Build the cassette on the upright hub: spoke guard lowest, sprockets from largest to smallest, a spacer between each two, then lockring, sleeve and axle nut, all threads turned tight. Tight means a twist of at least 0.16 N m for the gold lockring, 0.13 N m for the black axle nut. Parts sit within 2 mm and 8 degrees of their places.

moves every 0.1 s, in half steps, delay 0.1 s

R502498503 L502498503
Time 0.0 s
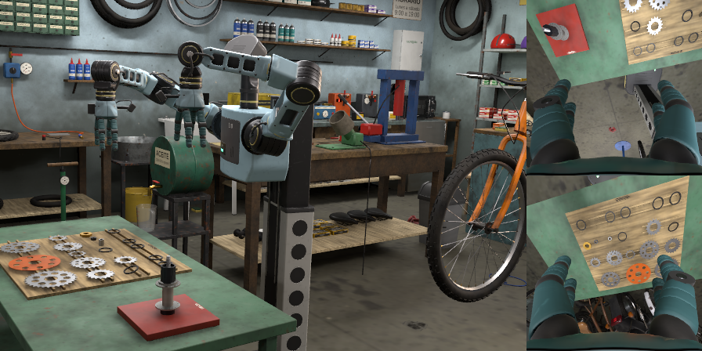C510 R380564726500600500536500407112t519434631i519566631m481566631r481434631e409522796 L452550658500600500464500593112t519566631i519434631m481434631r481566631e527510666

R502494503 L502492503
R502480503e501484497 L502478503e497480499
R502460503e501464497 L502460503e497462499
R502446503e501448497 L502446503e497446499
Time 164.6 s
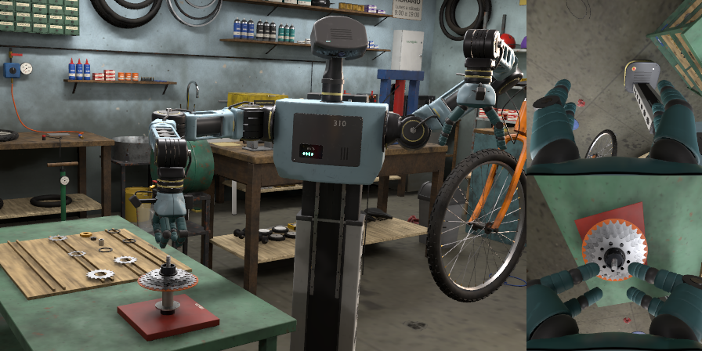C510 R448603594499600498465501594030t519476609i519523610m481524610r481477609e436543671 L621538608500600500403500524112t519566631i519434631m481434631r481566631e658499673

R501478502
hold
hold
hold
Rt500499502i500502502m500501502r500498502
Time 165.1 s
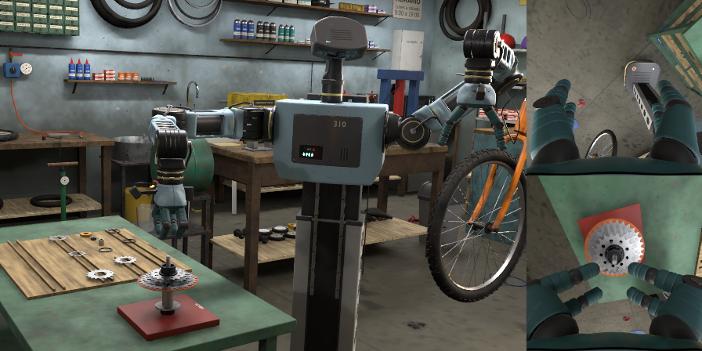C510 R448600594499600499465501594030t519476609i519523610m481524610r481477609e436542671 L621538608500600500403500524112t519566631i519434631m481434631r481566631e658499673

Rt500490512i500511512m500510512r500489512
Rt500476520i500526520m500526520r500474521
Rt500464518i500534519m500534519r500466519
Rt500470509i500531510m500531510r500469510
hold
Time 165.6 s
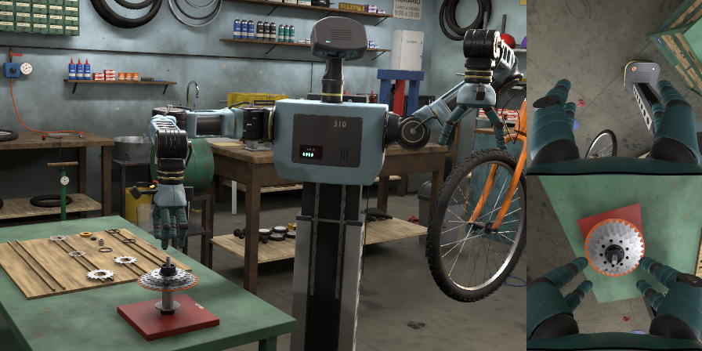C510 R448600594499600499465501594090t519445631i519551631m481552631r481449631e436542671 L621538608500600500403500524112t519566631i519434631m481434631r481566631e658499673

Rt500493500i500510500m500510500r500490500
Rt500498500
hold
R493498509t500512500i500488500m500488500r500512500
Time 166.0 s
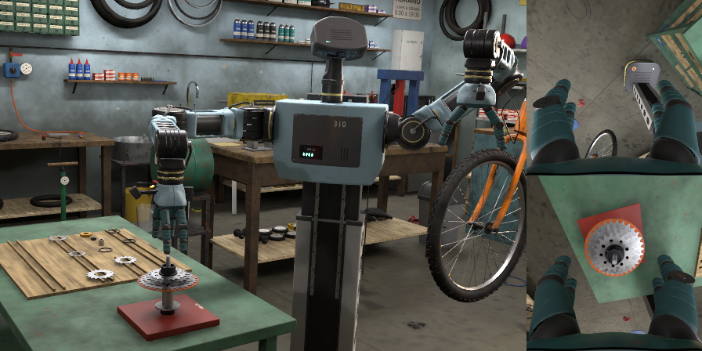C510 R448600594499600499465501594112t519434631i519566631m481566631r481434631e436542671 L621538608500600500403500524112t519566631i519434631m481434631r481566631e658499673

R481500523500498500500i500488500r500512500
R465500542500496500500t500510499i500490499r500510499
R448502561500494500500t500510499i500491499m500491499r500510499
R434502577500492500500t500511500i500489500m500490500r500511500
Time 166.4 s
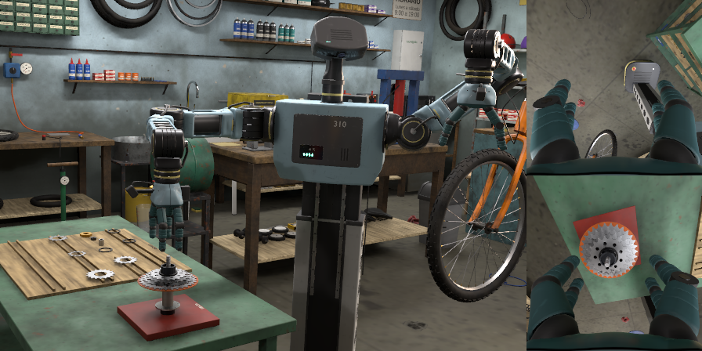C510 R444601599499600499463501593088t519449631i519553631m481553632r481447631e433542676 L621538607500600500403500524112t519566631i519434631m481434631r481566631e658499673

R420504589500492500500t500512500i500488500m500489500r500512500
R414508598502490499500t500510500i500488500m500489500r500512500
R410516603502490499500t500505500i500496500m500491500r500504500
R411530602502490499500t500503500i500496500m500496500r500505500
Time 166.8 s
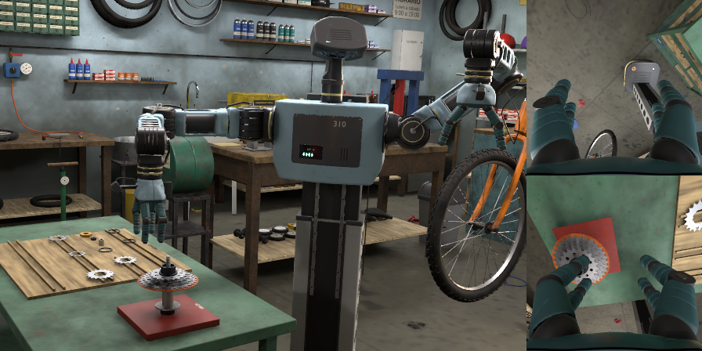C510 R430602615499600498458501591063t519461631i519540631m481540632r481460631e425543692 L621538608500600500403500524112t519566631i519434631m481434631r481566631e658499673

R413544601502490499500t500501500i500499500m500500499r500501500
R416556597502490499500t500504500i500493500m500495500r500507500
R417562596503490501500t500501500i500497500m500498500r500502500
R418564593501490502500t500504500i500495500m500494500r500505500
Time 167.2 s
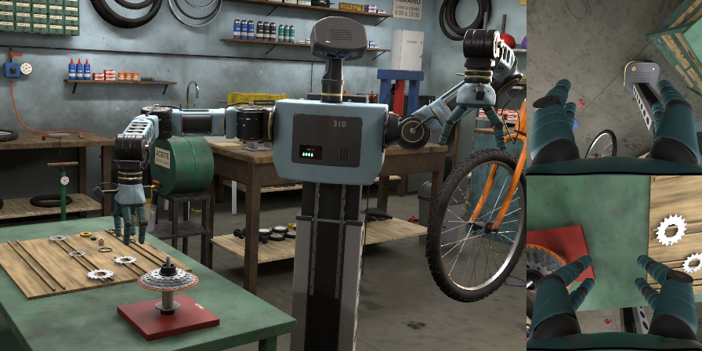C510 R416610631500600499453501588056t519464631i519536631m481537631r481464631e423544707 L621538608500600500403500524112t519566631i519434631m481434631r481566631e658499673

R420566592500488500500t500499500i500501500m500500499r500499500
R423564590500488500500m500501500
R426562586500490500500
R434558577501492502500m500501500
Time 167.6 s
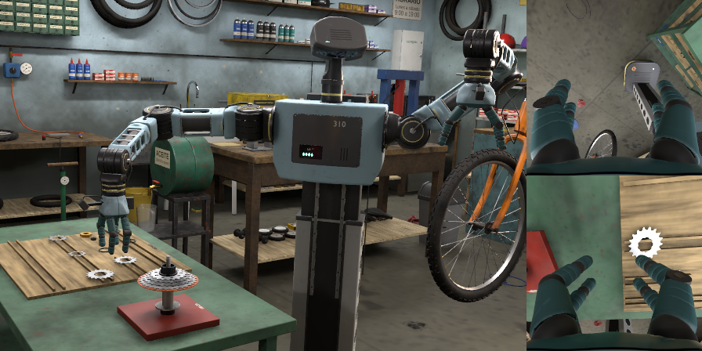C510 R401623647500600499446501584057t519463631i519537631m481537631r481463631e423545717 L621538608500600500403500524112t519566631i519434631m481434631r481566631e658499673

R444556566501494502500
R459552548501494502500
R473550532500494500500
R487540517
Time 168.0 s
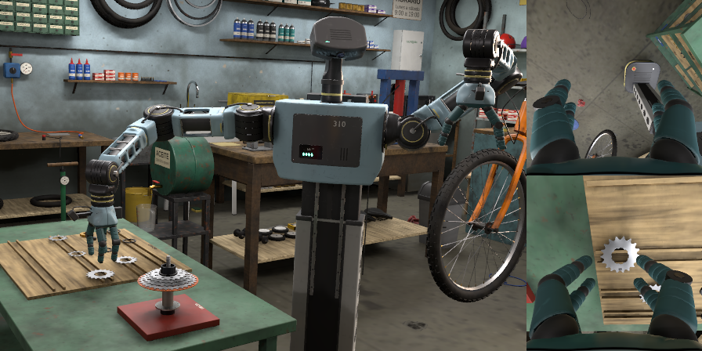C510 R394631655500600500444500583058t519463631i519537631m481537631r481463631e423546719 L621538608500600500403500524112t519566631i519434631m481434631r481566631e658499673

R495524508
hold
hold
hold
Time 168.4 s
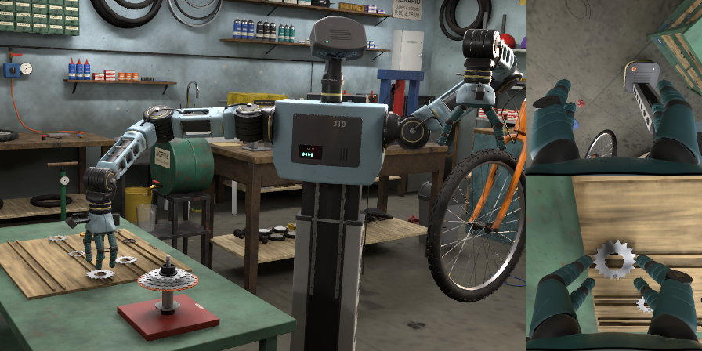C510 R393634656500600499443501582058t519463631i519537631m481537631r481463631e423546719 L621538608500600500403500524112t519566631i519434631m481434631r481566631e658499673

hold
hold
R503498501
hold
R503498501
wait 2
R500510500
R500520500
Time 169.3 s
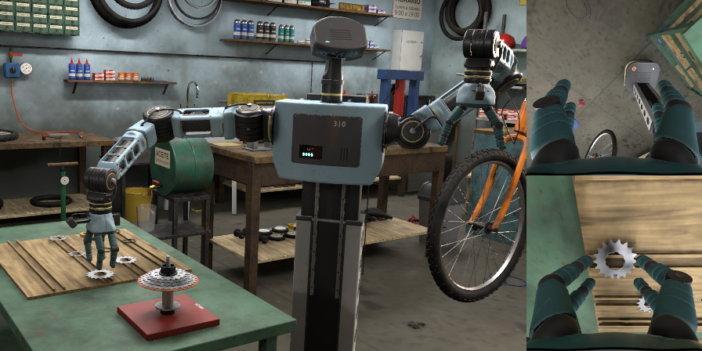C510 R394634655500600499443501582058t519463631i519537631m481537631r481463631e423546718 L621538608500600500403500524112t519566631i519434631m481434631r481566631e658499673

R500530500
R500532500
R501528502501500502500
R503522501
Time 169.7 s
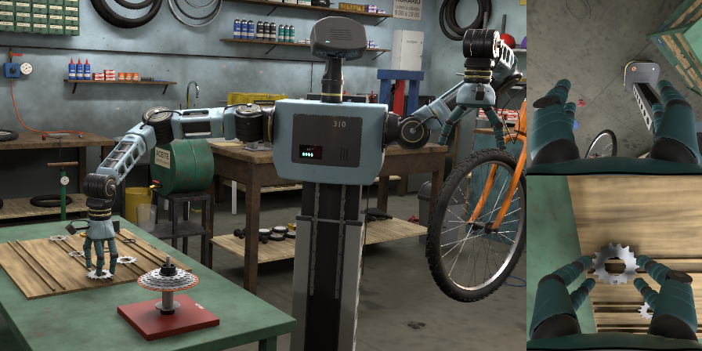C510 R393640655500600500443500582058t519463631i519537631m481537631r481463631e423548716 L621538608500600500403500524112t519566631i519434631m481434631r481566631e658499673

hold
hold
hold
Rt500511500i500489500m500489500r500511500
Rt500504500i500495500m500494500r500505500
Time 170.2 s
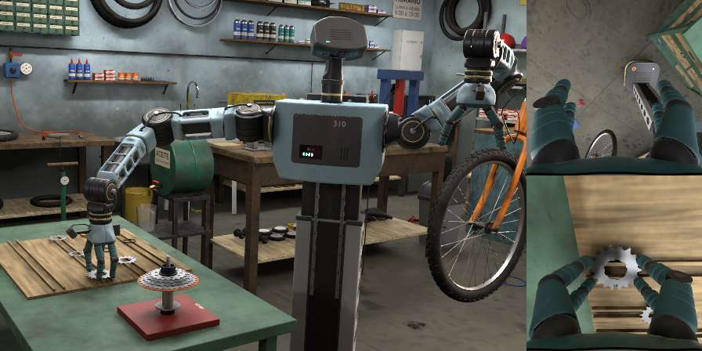C510 R394641655500600500443500582057t519463631i519537631m481537631r481463631e423548715 L621538608500600500403500524112t519566631i519434631m481434631r481566631e658499673

Rt500508499i500487498m500487498r500514498
R499502503t500512497i500480495m500480495r500520495
Rt500514497i500479495m500478495r500522495
hold
R501500502
R501494502
R501488502
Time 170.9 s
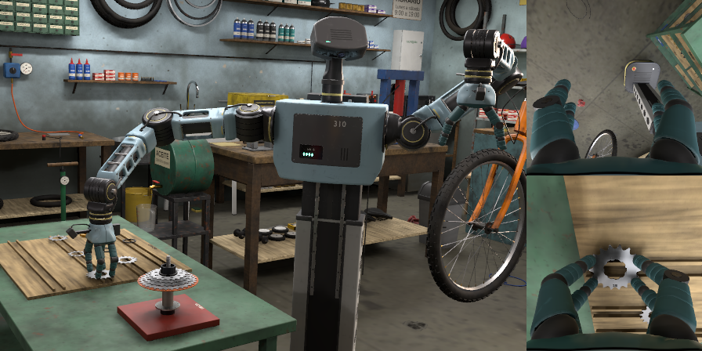C510 R394641655500600500443500582048t519468631i519533631m481533631r481467631e423548715 L621538608500600500403500524112t519566631i519434631m481434631r481566631e658499673

R500480500
R501474502
R501470502
R501474502
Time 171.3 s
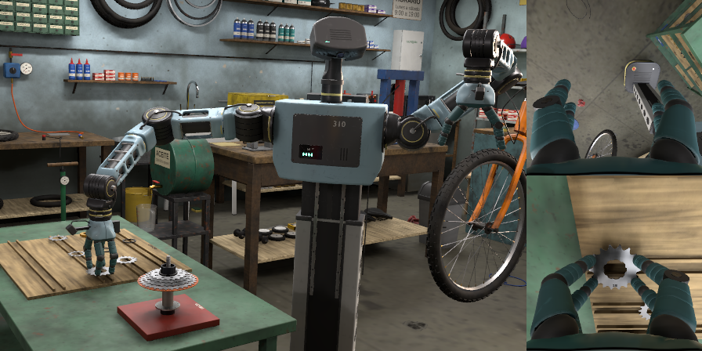C510 R393638655500600500443500582048t519468631i519533631m481533631r481467631e423547717 L621538608500600500403500524112t519566631i519434631m481434631r481566631e658499673

R501482502
hold
hold
hold
